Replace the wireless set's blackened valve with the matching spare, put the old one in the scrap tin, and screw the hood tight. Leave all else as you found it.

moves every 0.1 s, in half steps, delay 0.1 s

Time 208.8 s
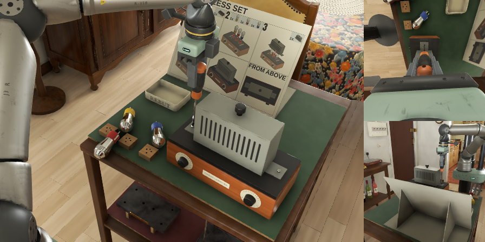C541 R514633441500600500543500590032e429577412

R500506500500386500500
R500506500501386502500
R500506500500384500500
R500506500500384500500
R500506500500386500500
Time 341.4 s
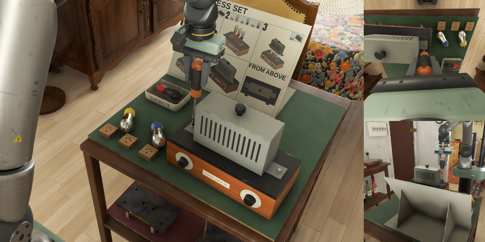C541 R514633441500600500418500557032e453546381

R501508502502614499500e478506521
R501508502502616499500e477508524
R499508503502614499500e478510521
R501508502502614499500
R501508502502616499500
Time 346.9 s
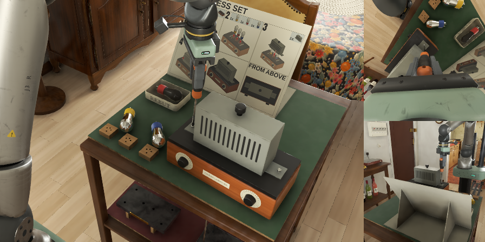C541 R514633441500600500501500600032e448548387

R501508502502614499500
R499508503502614499500
R499508503502614499500
R499508503500614500500
R501508502500616500500
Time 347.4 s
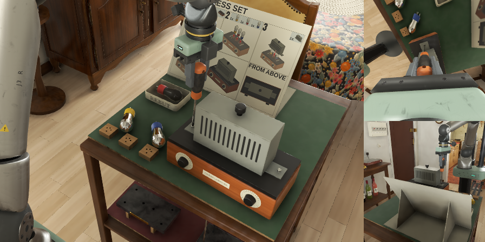C541 R514633441500600500583500556032e443550391

R501508502502616499500
R499506503501606497500e472522530
R499496503499566498500
R499486503499516498500
R500486500502458499500
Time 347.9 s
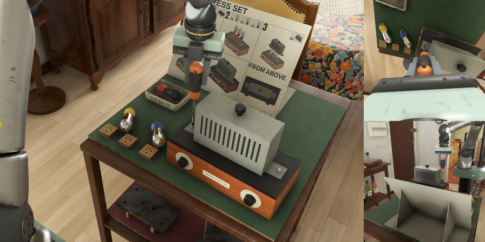C541 R514632442500600500598500478032e437554397

R499494498501410502500
R502500499500392500500
R500498500500390500500
R500498500500388500500
R500500500500388500500
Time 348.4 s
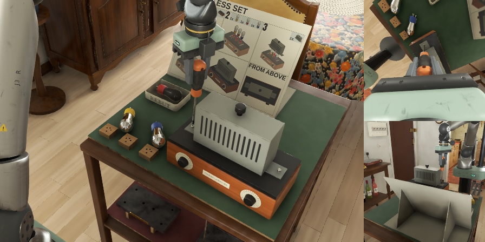C541 R514631441500600500572500569032e443549390

R500500500500388500500e517490482
R500500500500388500500
R500500500500388500500
R500498500500388500500
R500498500500388500500
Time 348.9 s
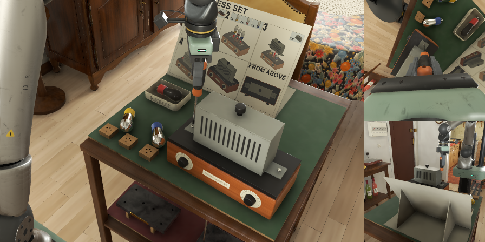C541 R514631441500600500484500599032e448547385

R500500500500388500500
R500500500500388500500
R500500500499388498500
R500500500499388498500
R500500500500388500500e511498491
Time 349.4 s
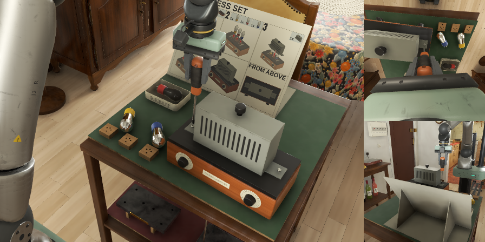C541 R514631441500600500405500532032e453545380

R500498500500388500500
R500500500500388500500
R502500499500388500500
R500500500500388500500
R498502501500388500500
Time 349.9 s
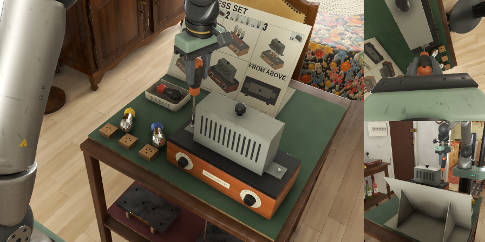C541 R514631441500600500435500424032e458545376

R500506500500396500500
R500512500500436500500
R500514500
R500510500
hold
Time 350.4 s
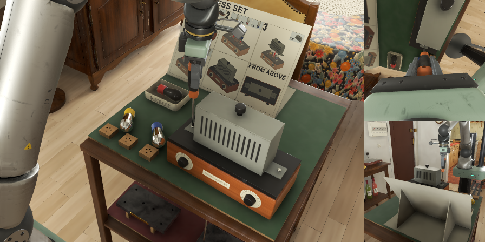C541 R514633441500600500480500402032e461545375

hold
R500508500500548500500
R500508500500596500500
R500508500500612500500
R500508500500614500500e479504518
R500508500500616500500
